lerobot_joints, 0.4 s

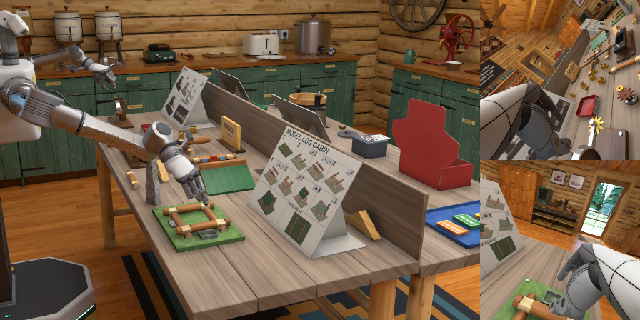R joints 21 98 -47 88 42 -54 125, 536 -841 121, 37 -15 -92, -1 -99 16, 20, tips 14 25 134, 17 76 135, 7 47 80, -11 43 71. L joints -27 83 37 109 118 -51 -50, 501 560 203, 41 -7 -91, -63 70 -34, 21, tips 14 -25 134, 16 -77 135, 6 -47 81, -11 -44 71. Torso joints 648. Base. Camera 93 -2216 729, 36 88 -32, 93 -38 0
{"right_j1.pos": 20.7, "right_j2.pos": 98.0, "right_j3.pos": -47.5, "right_j4.pos": 87.6, "right_j5.pos": 41.9, "right_j6.pos": -54.1, "right_j7.pos": 125.5, "right_grip.pos": 19, "right_thumb_x.pos": 14.5, "right_thumb_y.pos": 25.4, "right_thumb_z.pos": 133.6, "right_index_x.pos": 16.6, "right_index_y.pos": 76.0, "right_index_z.pos": 135.1, "right_middle_x.pos": 7.1, "right_middle_y.pos": 47.2, "right_middle_z.pos": 80.1, "right_ring_x.pos": -10.7, "right_ring_y.pos": 43.3, "right_ring_z.pos": 71.0, "left_j1.pos": -26.7, "left_j2.pos": 82.9, "left_j3.pos": 37.5, "left_j4.pos": 109.2, "left_j5.pos": 118.2, "left_j6.pos": -50.8, "left_j7.pos": -49.6, "left_grip.pos": 20, "left_thumb_x.pos": 14.4, "left_thumb_y.pos": -24.9, "left_thumb_z.pos": 134.1, "left_index_x.pos": 16.4, "left_index_y.pos": -76.5, "left_index_z.pos": 135.2, "left_middle_x.pos": 6.5, "left_middle_y.pos": -46.7, "left_middle_z.pos": 80.5, "left_ring_x.pos": -10.8, "left_ring_y.pos": -43.6, "left_ring_z.pos": 71.3, "t1.pos": 647.9, "forward.pos": 0.0, "left.pos": 0.0, "turn_left.pos": 0.0}

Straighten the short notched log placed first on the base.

{"right_j1.pos": 19.7, "right_j2.pos": 95.7, "right_j3.pos": -47.8, "right_j4.pos": 86.7, "right_j5.pos": 39.1, "right_j6.pos": -53.7, "right_j7.pos": 127.4, "right_grip.pos": 19, "right_thumb_x.pos": 15.1, "right_thumb_y.pos": 25.3, "right_thumb_z.pos": 133.7, "right_index_x.pos": 16.6, "right_index_y.pos": 75.0, "right_index_z.pos": 135.1, "right_middle_x.pos": 7.0, "right_middle_y.pos": 46.5, "right_middle_z.pos": 79.4, "right_ring_x.pos": -10.8, "right_ring_y.pos": 43.3, "right_ring_z.pos": 71.1, "left_j1.pos": -26.7, "left_j2.pos": 83.0, "left_j3.pos": 37.4, "left_j4.pos": 109.2, "left_j5.pos": 118.3, "left_j6.pos": -50.8, "left_j7.pos": -49.6, "left_grip.pos": 20, "left_thumb_x.pos": 14.4, "left_thumb_y.pos": -24.6, "left_thumb_z.pos": 134.3, "left_index_x.pos": 16.1, "left_index_y.pos": -76.6, "left_index_z.pos": 135.2, "left_middle_x.pos": 6.4, "left_middle_y.pos": -47.2, "left_middle_z.pos": 80.3, "left_ring_x.pos": -11.0, "left_ring_y.pos": -43.3, "left_ring_z.pos": 71.2, "t1.pos": 647.8, "forward.pos": 0.1, "left.pos": 0.2, "turn_left.pos": 0.0}
